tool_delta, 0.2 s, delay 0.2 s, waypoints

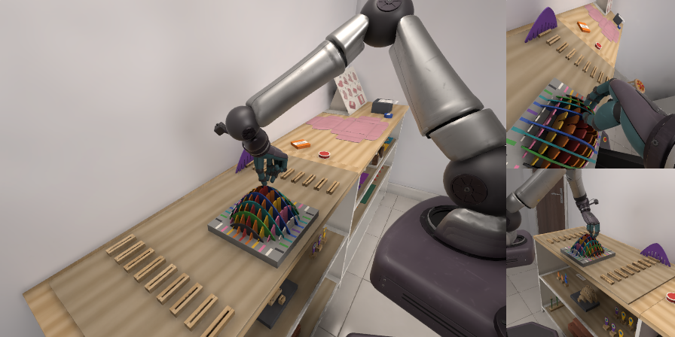R 24 381 631, -1 100 0, 60 1 80, 13, tips 15 33 124, 24 61 125, 7 61 125, -10 40 66, -22 39 60. Base. Camera 524, -2 48 88, 100 5 0

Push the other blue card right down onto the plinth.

R538534470496503474503t500498501i500500500m500500499r500500500l500500499 B499500500
